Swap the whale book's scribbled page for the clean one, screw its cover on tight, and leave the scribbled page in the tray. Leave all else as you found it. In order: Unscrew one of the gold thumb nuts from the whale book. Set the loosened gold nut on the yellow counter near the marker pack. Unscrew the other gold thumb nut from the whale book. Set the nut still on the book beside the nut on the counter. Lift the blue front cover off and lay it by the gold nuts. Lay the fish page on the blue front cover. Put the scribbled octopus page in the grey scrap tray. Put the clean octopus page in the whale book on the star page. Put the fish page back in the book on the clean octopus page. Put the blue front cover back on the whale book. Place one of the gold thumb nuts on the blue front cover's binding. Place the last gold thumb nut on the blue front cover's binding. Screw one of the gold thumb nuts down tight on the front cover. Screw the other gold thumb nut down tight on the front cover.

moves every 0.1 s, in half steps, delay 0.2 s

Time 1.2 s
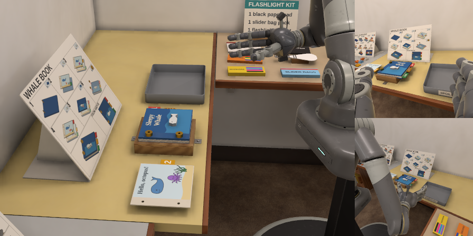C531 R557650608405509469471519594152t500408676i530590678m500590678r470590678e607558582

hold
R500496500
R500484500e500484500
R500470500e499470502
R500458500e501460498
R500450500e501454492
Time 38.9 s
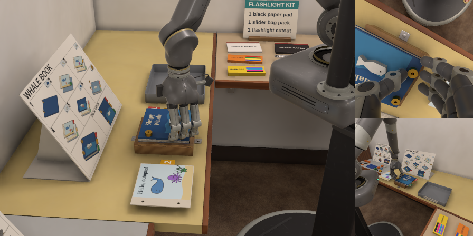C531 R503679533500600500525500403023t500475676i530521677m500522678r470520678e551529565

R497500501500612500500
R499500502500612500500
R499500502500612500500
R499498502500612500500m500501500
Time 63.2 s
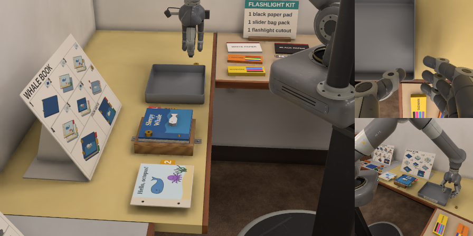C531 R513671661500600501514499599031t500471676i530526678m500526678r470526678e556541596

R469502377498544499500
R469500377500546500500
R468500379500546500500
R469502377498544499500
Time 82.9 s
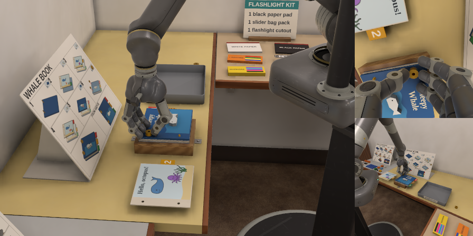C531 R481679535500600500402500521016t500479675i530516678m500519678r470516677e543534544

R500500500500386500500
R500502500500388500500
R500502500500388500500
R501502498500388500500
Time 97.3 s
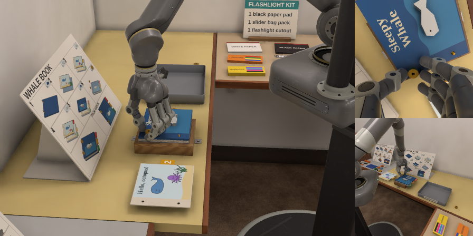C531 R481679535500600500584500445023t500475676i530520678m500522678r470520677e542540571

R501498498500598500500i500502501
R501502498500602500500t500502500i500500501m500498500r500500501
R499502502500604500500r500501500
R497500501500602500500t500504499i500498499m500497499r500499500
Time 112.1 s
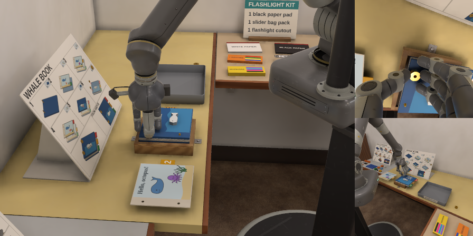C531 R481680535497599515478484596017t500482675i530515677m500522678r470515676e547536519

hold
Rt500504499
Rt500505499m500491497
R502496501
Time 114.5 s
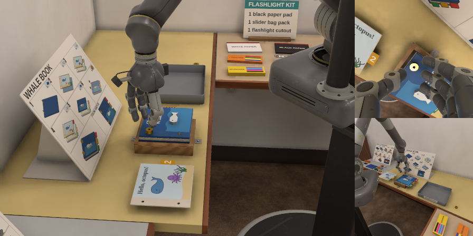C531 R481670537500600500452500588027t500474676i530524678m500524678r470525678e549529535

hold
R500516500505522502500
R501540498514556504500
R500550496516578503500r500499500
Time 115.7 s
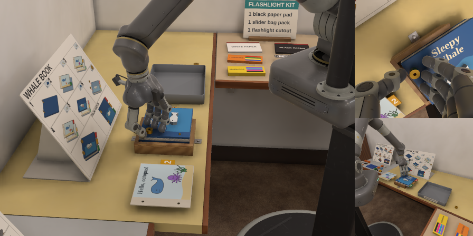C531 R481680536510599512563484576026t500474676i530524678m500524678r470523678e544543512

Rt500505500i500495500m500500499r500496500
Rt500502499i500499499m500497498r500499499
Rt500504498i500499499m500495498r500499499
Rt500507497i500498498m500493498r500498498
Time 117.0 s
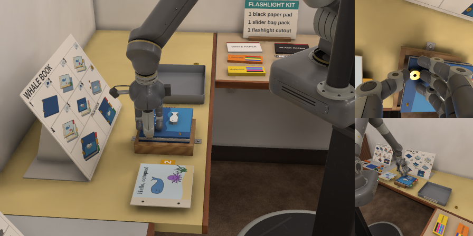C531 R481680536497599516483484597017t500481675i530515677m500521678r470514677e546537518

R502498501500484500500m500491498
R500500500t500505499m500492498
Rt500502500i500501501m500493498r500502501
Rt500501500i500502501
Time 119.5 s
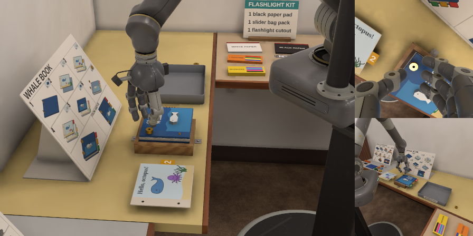C531 R481670537500600500452500588027t500474676i530524678m500524678r470524678e549529535

R500526500508536501500
R501552498515570505500
R501546494518584504500
R499520497514594502500
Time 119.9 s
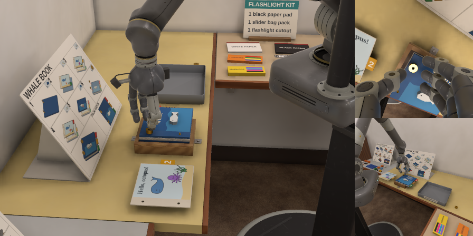C531 R481676537499600506477495597027t500474676i530524678m500524678r470524678e547533529

R498504499511600500500
R498502499508602497500
R496504498505578498500
R498508499503534499500
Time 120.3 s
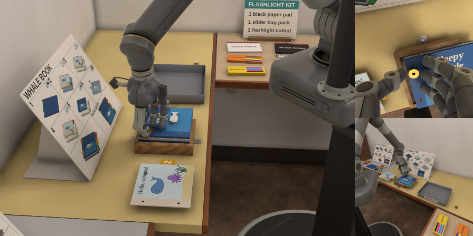C531 R481678537506599512541487590027t500474676i530524678m500524678r470524678e545538517

R502506501t500505500i500495500m500494500r500496500
hold
R500500500500500500500t500505500i500494500r500496500
Rt500505500i500495500m500499499r500496500
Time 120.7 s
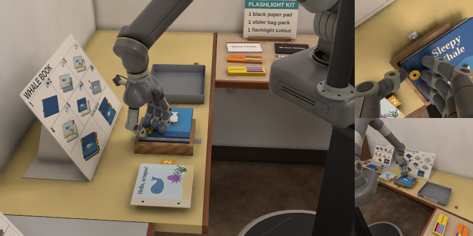C531 R481680537510599512562484577024t500475676i530522678m500522678r470523678e543543512

Rt500501500i500499500m500498499r500501500
Rt500503499i500499499m500496499r500499500
Rt500506497i500498498m500493498r500498499
Rt500507497i500497499r500497499
R500500500500476500500i500498499m500493498
R503500499500434500500t500507498i500498500m500492498r500498500
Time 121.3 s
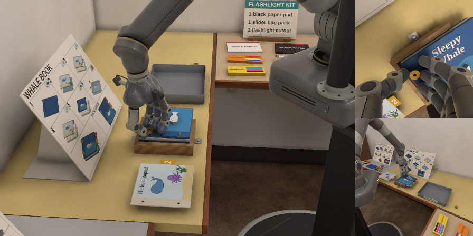C531 R481680537510599512563485576018t500480675i530516677m500521679r470519677e543543512

R504500500500406500500t500506498
R504498500502400501500
R504498500500400500500m500491497
R505500502500398500500t500506498r500499499
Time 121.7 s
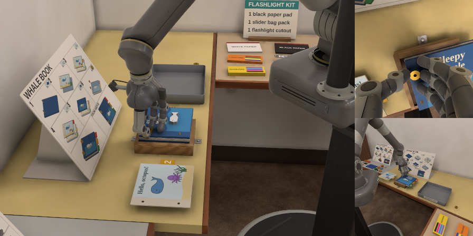C531 R481680536502599515515484598017t500481675i530515677m500521679r470517677e546538517

R504500502500422500500
R504500502500464500500
Rm500491497
hold
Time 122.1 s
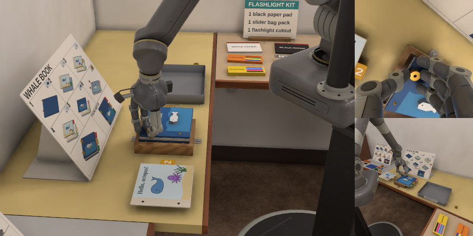C531 R481680536493599514455484588017t500481675i530514677m500521679r470516676e547534523

hold
R500496500
R500490500
R500482500
R500474500
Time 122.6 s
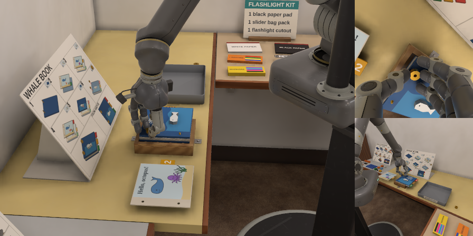C531 R481680536492599514452484587017t500481675i530514677m500521679r470515676e547533524

R500464500
R500458500
R500472500i500499500
R502494501t500504499m500498500r500499500
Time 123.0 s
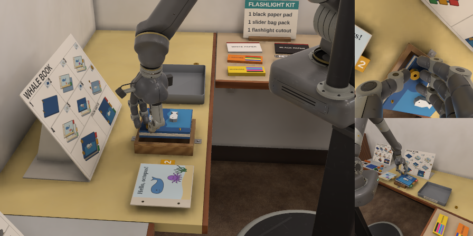C531 R481674537492599514453484587015t500482675i530514677m500520678r470515676e550530525

Rt500495503i500502501m500503502r500501502
Ri500503501m500504502
hold
Rt500496501i500503501m500503501r500502501
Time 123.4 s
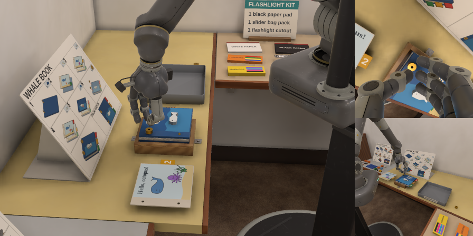C531 R481671537492599514453484587006t500485674i530514677m500514677r470516677e552529525

R500498500t500490500i500510500m500510500r500509500
R500494500t500497500i500502500m500501500r500501500
R499494502495500498500t500494500i500506500m500506500r500506500
R498498504486500492500
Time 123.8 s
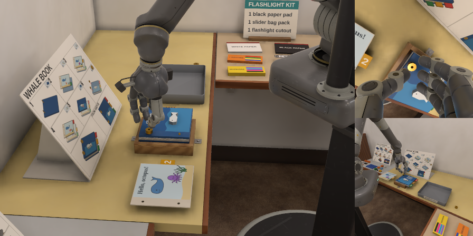C531 R482671537492599514453484587016t500479676i530519678m500519678r470519678e552529525

R497498507483500490500
R499498506482500492500
R501498503485500494500
hold
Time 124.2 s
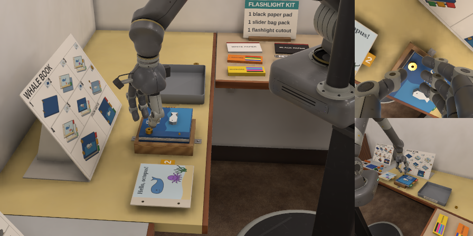C531 R481670537498600504452495588027t500474676i530524678m500524678r470524678e550529534

hold
hold
R499526497510536502500r500499500
R498552495517570505500
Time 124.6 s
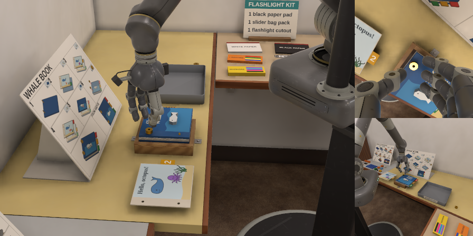C531 R481670537500600500452500588027t500474676i530524678m500525678r470525679e549529536

R498548490518584504500m500499500
R497522497513594501500
R498504499509600500500
R498500499510602498500
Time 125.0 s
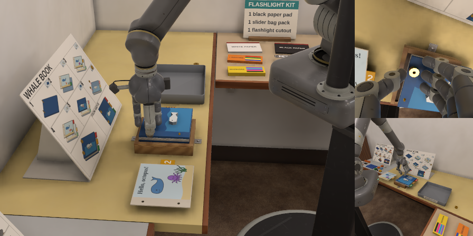C531 R481678536501599510503490599027t500474676i530525678m500524678r470524678e545537520

R496504498507578499500
R498508499503534499500
R501506503t500506500i500495500m500495500r500494500
R502502501500500500500
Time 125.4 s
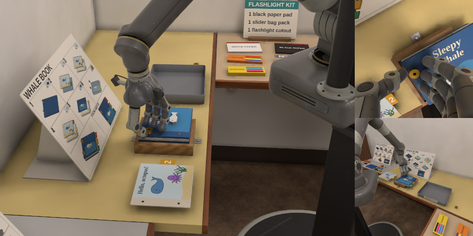C531 R480679536509599512560485578027t500474676i530525678m500524678r470524678e544542513

Ri500495500m500495500r500494500
R500500500t500502500i500499500m500499500r500499500
Rt500503499i500499500m500497499r500499499
Rt500506497i500498499m500495498r500498498
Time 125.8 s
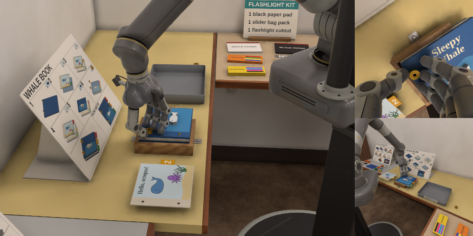C531 R481680536510599512563484576020t500478676i530520678m500521679r470518679e543543512

Rt500508497i500497499m500494498r500496499
Rr500497499
R502500501500476500500t500507498i500497499m500493498r500497500
R503500499500434500500
R504500500500406500500m500492498
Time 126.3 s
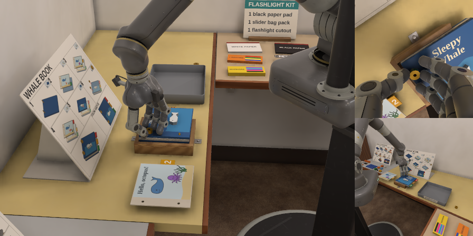C531 R480680536509599513556484581017t500481675i530517677m500521679r470514677e543542513

R504498500500400500500t500506498
R504498500500400500500i500499500r500499499
R505500502500398500500m500491497
R504500502500422500500
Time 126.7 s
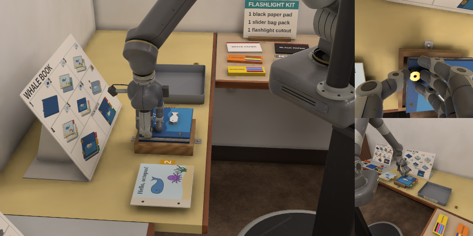C531 R481680536498599516486484598017t500481675i530516677m500521679r470513677e546536519

R504500502500464500500
Rt500506498
Rt500505498m500492497
Rt500506498m500491497
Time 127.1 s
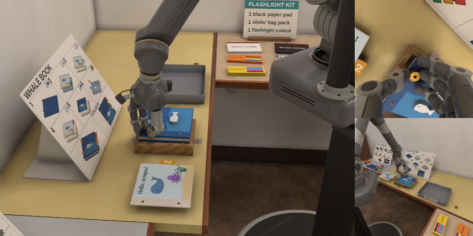C531 R481680536492599514452484586016t500481675i530515677m500521679r470512676e547534524

R502498501
R502494501
R502486501
R502478501
R500470500
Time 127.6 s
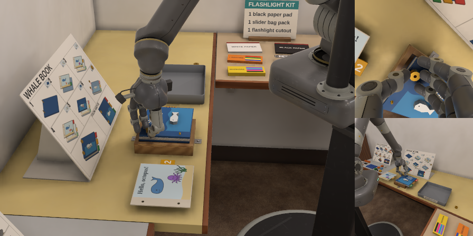C531 R481679536492599514452484586016t500481675i530515677m500521679r470512676e547533524

R500460500
R500462500
Rt500505498i500499500m500497499
R500500500t500495502i500502501m500503502r500504502
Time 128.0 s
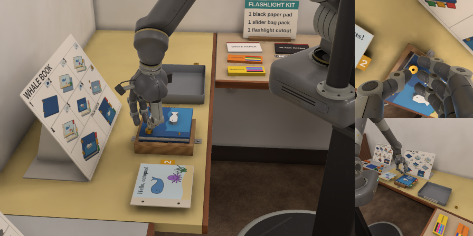C531 R481671536492599514452484586004t500486674i530515677m500514676r470512676e552529525

hold
hold
hold
R500496500t500493501i500506501m500507500r500507500
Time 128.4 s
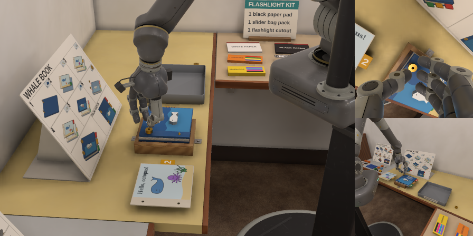C531 R481671536492599514452484586009t500483675i530516677m500516678r470515678e552529525

R500494500498500499500t500495501i500505501m500505500r500505500
R501496503493500497500t500493500i500507500m500507500r500507500
R499498506486500492500
R497498507483500490500i500503500
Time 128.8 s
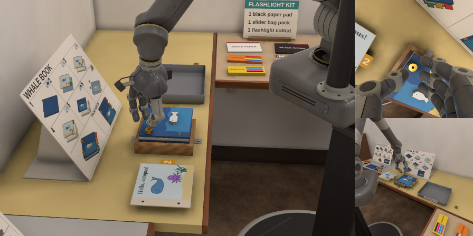C531 R481670536493599513452485587020t500478676i530521678m500521678r470520678e552528526

R499498506483500490500t500498500r500502500
R501498503487500494500
hold
R500500500
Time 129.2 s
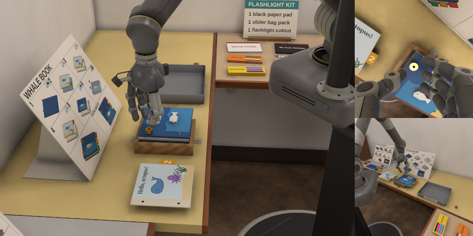C531 R481670537500600500452500588027t500474676i530524678m500524678r470524678e549529536

hold
R499500502500492500500
R502504501500458500500
R502506501502420501500
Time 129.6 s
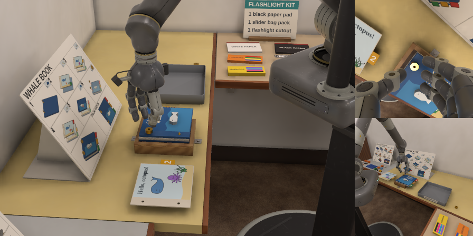C531 R481670537500600500451500587027t500474676i530524678m500524678r470525678e549529536

R499506502500404500500
R500506500500400500500
R500508500500400500500
R500506500500400500500
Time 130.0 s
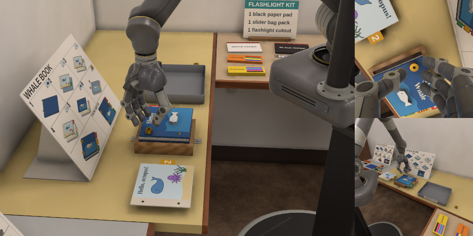C531 R481671537500600500410500544027t500474676i530524678m500524678r470525678e548529541

R499506502500402500500
R499506502500402500500
R500506500500402500500
R500506500501408498500
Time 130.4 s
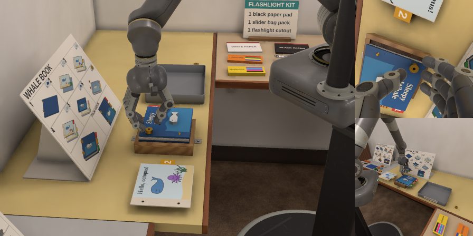C531 R481673538500600500409500459027t500474676i530524678m500524678r470525678e547531551

R500504500501444498500
hold
hold
R500510500
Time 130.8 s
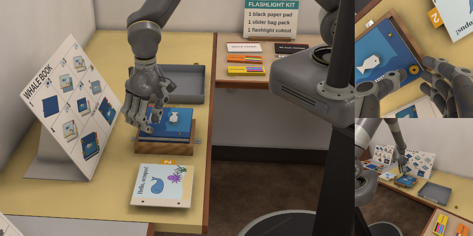C531 R481674537500600501436501423027t500474676i530524678m500524678r470525678e545532556

R498522499
R499524497
R499516497499500502500
R500506500
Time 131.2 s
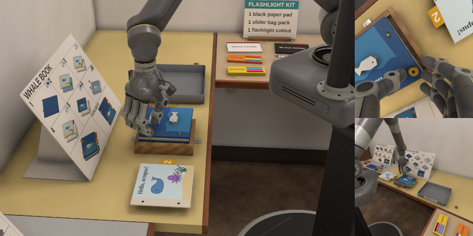C531 R481677537500600500435501424027t500474676i530524678m500524678r470525678e544534556

hold
hold
R500500500t500504500i500496500m500495500r500496500
Rt500505500i500495500r500495500
Ri500495500m500495500r500495500
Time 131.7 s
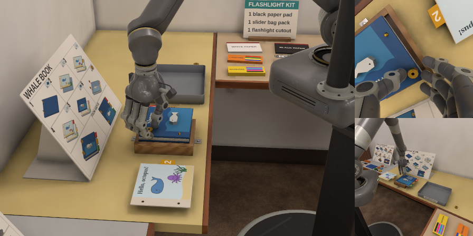C531 R481679537500600500435500424027t500474676i530524678m500524678r470525678e543535556

Rt500500501i500499500m500499500r500499500
Rt500502499i500500499m500499499
Rt500505498i500499499m500498499r500499499
Rt500508497i500497499m500496499r500497499
Rm500497499
Rt500508498i500497500m500496499r500497500
Rm500495499
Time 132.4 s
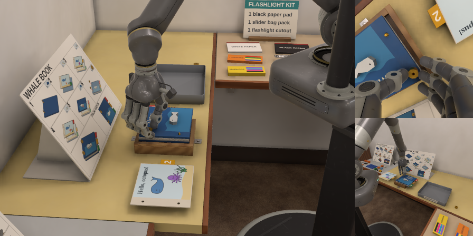C531 R481679537500600500435500424018t500478675i530519677m500519678r470519677e543535556

Ri500498500r500498500
R498500499500508500500i500498499m500494498r500498499
R498500499500548500500t500508497
R498500499500590500500
R498500499500608500500i500499500
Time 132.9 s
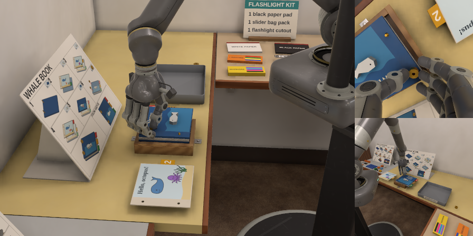C531 R481679537500600500433500426016t500479675i530516677m500519678r470516677e543535555

R498500499500614500500
R498500499499614502500m500493498
R497500501499612502500t500507498
R497500501500612500500
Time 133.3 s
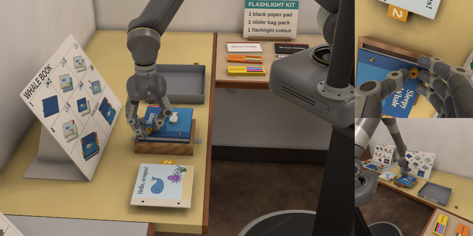C531 R481679537500600500400500494016t500479675i530515676m500519678r470515676e543534547

R497500501500614500500
R499500502500614500500
R500500500500612500500m500494498e504504447
R500500500502612501500
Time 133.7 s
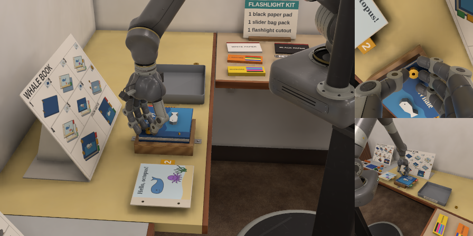C531 R481679537500600500431500572016t500479676i530514676m500519678r470515676e544534539

R500500500502612501500
R501500503500612500500m500493498
R502502501500612500500t500505498
R502502501502612501500t500502500i500501501m500494499r500501501
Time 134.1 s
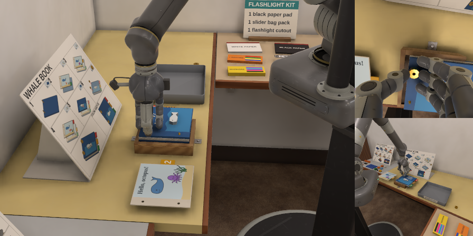C531 R481678537500600500522500598015t500480675i530514676m500519678r470515676e545535525

R502502501500604500500
R502502501500564500500
Rt500503499m500495498
hold
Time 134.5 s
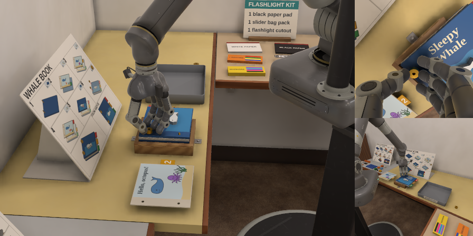C531 R481678537499600500582501557015t500480676i530515677m500519678r470516677e546537517

Rt500503499
R500502500501490498500t500502499i500501500m500496499
R500502500501450498500r500501500
R500502500500408500500t500501500
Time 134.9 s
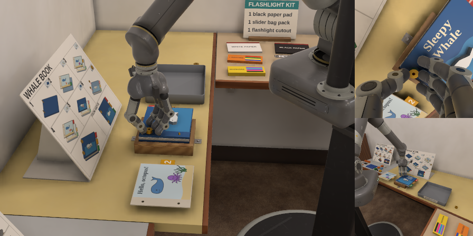C531 R481678538500600500587500550015t500480676i530515677m500519678r470516677e546538516

R500502500500390500500
R500502500500386500500t500503499m500494498r500499500
R500502500500386500500i500499500
R499502502500386500500
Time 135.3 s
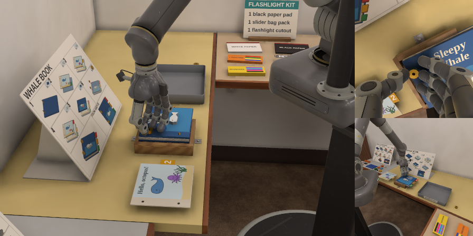C531 R481678538500600500546500589016t500479676i530516677m500519678r470517677e545536523

R499502502498386499500
R498502499500386500500
R498502499500386500500
R500502500500384500500
